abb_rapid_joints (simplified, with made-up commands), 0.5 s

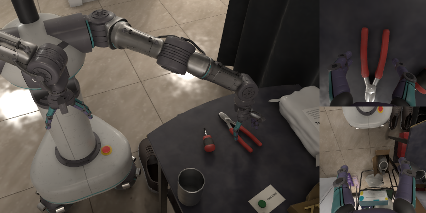R joints 147 -3 53 95 -27 -65 -29, 274 26 748, 0 0 -100, 0 100 0, 83, tips 0 -50 96, 8 49 97, -8 49 97. L joints 95 34 -43 48 65 -49 24, 346 523 532, 26 9 -96, 21 -98 -3, 69, tips 0 40 96, 8 -41 97, -8 -41 97. Torso joints 19. Camera 767 62 1297, -61 24 -75, 38 93 -1
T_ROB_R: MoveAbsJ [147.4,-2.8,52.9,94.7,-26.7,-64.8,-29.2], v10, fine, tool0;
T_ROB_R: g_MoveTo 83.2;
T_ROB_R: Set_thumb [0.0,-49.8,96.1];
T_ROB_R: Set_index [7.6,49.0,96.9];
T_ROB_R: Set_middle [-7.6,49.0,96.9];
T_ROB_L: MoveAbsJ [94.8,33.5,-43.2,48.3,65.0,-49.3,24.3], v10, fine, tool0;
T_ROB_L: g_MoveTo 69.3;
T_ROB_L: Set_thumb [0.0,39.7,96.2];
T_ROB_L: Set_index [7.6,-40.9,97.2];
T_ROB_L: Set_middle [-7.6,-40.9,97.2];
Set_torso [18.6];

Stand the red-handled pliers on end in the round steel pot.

T_ROB_R: MoveAbsJ [147.3,-2.8,52.9,94.6,-26.7,-64.8,-29.2], v10, fine, tool0;
T_ROB_L: MoveAbsJ [90.0,34.9,-40.1,44.4,66.0,-48.1,24.8], v40, fine, tool0;
T_ROB_L: g_MoveTo 56.7;
T_ROB_L: Set_thumb [0.0,35.4,96.1];
T_ROB_L: Set_index [7.6,-35.5,97.7];
T_ROB_L: Set_middle [-7.6,-35.5,97.7];
